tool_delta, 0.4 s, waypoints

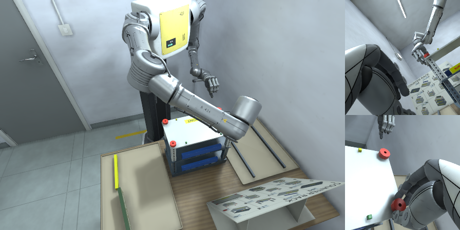R 247 597 510, -1 100 -1, 41 1 91, 17, tips 16 33 134, 26 68 135, 7 66 135, -11 47 60. L 240 709 901, 17 42 -89, -8 91 41, 19, tips 12 -8 134, 22 -42 120, 5 -43 116, -11 -41 115. Base. Camera 871, -2 71 71, 100 2 0

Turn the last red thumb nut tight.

R503500501499500603485t499515496i499490497m499494498r500500500 L500500500500500500500t500500500i500500500m500500500r500500500 B500500500
